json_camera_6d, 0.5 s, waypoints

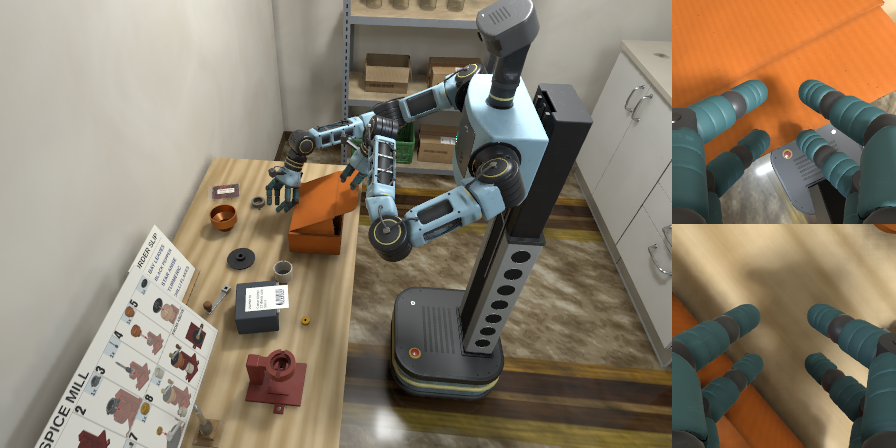R -189 -63 1458, -38 86 33, -70 -50 50, 28, tips 19 -22 131, 19 22 131, -19 22 131, -19 -22 132. L 48 -133 1336, -33 50 80, 53 -59 60, 18, tips 19 16 131, 19 -18 131, -19 -17 131, -19 17 131. Base. Camera 1862, 0 -71 -70
{"right": {"position": [-0.189, -0.063, 1.458], "rotation": [-0.600, 0.045, -0.798, -0.705, -0.501, 0.502], "gripper": 0.028, "thumb": [0.019, -0.022, 0.131], "index": [0.019, 0.022, 0.131], "middle": [-0.019, 0.022, 0.131], "ring": [-0.019, -0.022, 0.132]}, "left": {"position": [0.048, -0.133, 1.336], "rotation": [-0.777, -0.625, 0.070, 0.533, -0.595, 0.601], "gripper": 0.018, "thumb": [0.019, 0.016, 0.131], "index": [0.019, -0.018, 0.131], "middle": [-0.019, -0.017, 0.131], "ring": [-0.019, 0.017, 0.131]}, "base": [0.000, 0.000, 0.000]}

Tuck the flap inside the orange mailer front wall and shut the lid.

{"right": {"position": [-0.189, -0.063, 1.458], "rotation": [-0.600, 0.044, -0.798, -0.705, -0.501, 0.502], "gripper": 0.027, "thumb": [0.019, -0.022, 0.131], "index": [0.019, 0.022, 0.131], "middle": [-0.019, 0.023, 0.132], "ring": [-0.019, -0.023, 0.132]}, "left": {"position": [0.087, -0.079, 1.390], "rotation": [-0.669, -0.742, -0.035, 0.597, -0.565, 0.570], "gripper": 0.002, "thumb": [0.019, 0.007, 0.131], "index": [0.019, -0.010, 0.131], "middle": [-0.019, -0.009, 0.131], "ring": [-0.019, 0.007, 0.131]}, "base": [0.000, 0.000, -0.001]}
